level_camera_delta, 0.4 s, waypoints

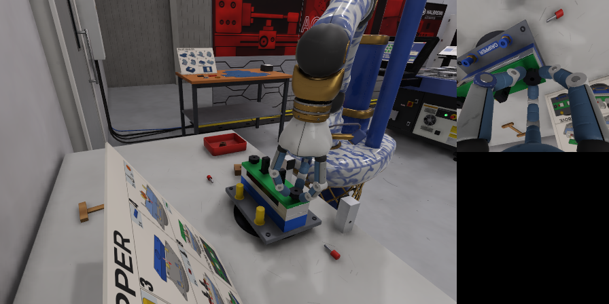R 137 269 391, -1 100 2, -51 1 -86, 23, tips 0 -20 146, 17 9 147, -16 10 146. Base. Camera 394, 1 44 90, 100 -2 0

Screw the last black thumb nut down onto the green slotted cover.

R500500501500582501485t500501499i498499499m501499499 B500500500
